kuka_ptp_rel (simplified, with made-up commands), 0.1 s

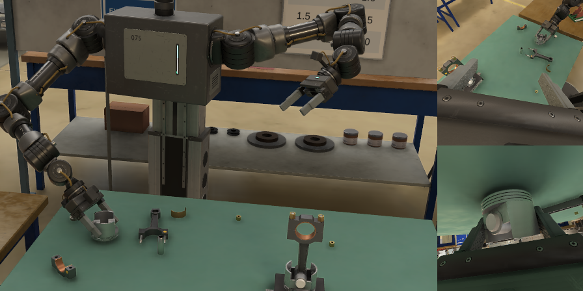R joints 51 28 -81 88 -36 -4 48, 502 -11 36, 10 74 -67, -99 14 1, 80. L joints 66 125 -68 126 -27 39 -118, 320 489 412, 60 -58 -55, -77 -59 -22, 110. Torso joints 794. Camera 1977 725 969, -89 -24 -38, -28 96 4

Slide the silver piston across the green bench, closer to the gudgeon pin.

R: PTP_REL {A1 -0.46, A2 -0.39, A3 0.40, A4 -0.15, A5 0.67, A6 -1.59, A7 1.05}
R: GRIP(66.1)
